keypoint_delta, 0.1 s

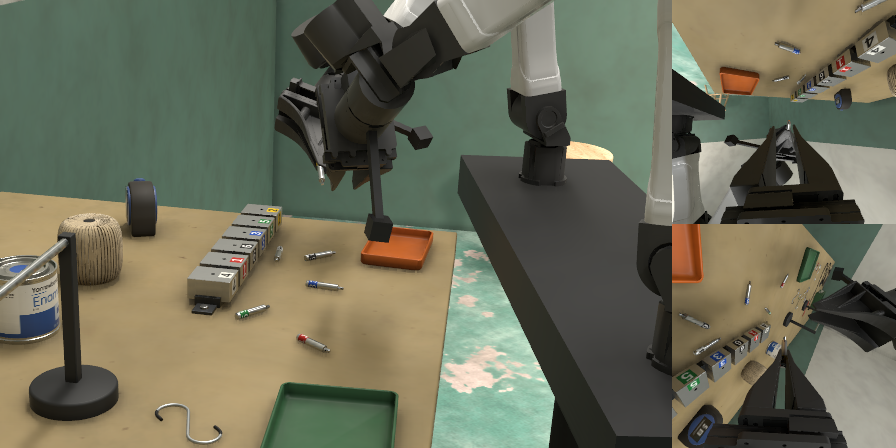R 0 328 1199, -37 37 -85, 11 -89 -44, 7. L 24 322 1099, -21 55 81, -96 2 -27, 23. Camera 461, 1 32 95, 100 -4 0

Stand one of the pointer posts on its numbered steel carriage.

R483497507488515518490531518 L513494490483516476479514488
